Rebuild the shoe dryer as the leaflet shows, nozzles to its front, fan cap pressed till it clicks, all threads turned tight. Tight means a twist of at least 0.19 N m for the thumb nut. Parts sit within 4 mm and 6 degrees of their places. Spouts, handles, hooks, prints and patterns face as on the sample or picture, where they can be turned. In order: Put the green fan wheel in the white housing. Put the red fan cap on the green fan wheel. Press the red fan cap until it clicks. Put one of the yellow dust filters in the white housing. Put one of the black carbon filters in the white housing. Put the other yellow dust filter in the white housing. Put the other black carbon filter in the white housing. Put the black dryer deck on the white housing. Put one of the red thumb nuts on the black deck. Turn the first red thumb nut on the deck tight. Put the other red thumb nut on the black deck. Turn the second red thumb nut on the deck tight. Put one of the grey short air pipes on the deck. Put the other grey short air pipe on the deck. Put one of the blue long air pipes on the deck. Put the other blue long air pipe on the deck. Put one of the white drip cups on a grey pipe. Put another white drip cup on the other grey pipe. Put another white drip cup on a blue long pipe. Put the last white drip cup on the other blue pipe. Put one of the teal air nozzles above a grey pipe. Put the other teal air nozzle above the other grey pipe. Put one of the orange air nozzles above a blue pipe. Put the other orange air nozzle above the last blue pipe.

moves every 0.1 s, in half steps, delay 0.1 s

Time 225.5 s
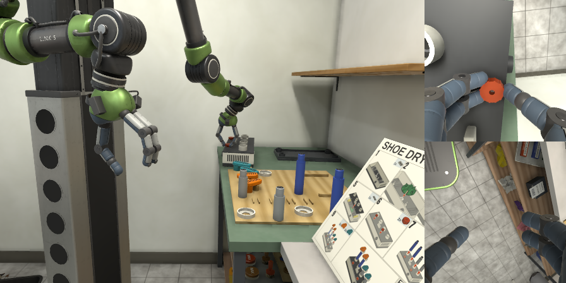C511 R461533387535593488588463469060t500461645i512538646m488538646e376470415 L519570600500600499404500528016t500516645i512483647m488482647e490485530

L500496506503638500500
L500496506501640499500
L500496506501638499500
L502496504503632500500
L502498504503624500500
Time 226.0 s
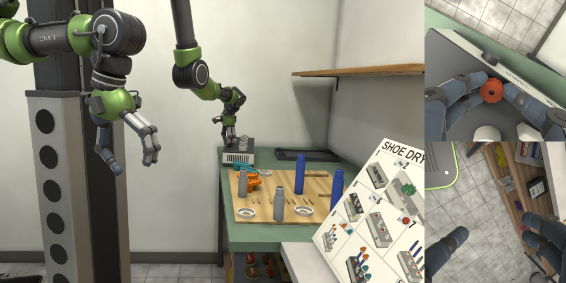C511 R461533387535593488588463469060t500461645i512538646m488538646e376470415 L519570601500600499480501598016t500516645i512483647m488481647e479491514

L503498500504606498500t500493497i500506498m500508497
L503500497504582498500
L503500494504554498500t500492497m500509497
Lt500492497m500508497
L501500496500512500500i500505498
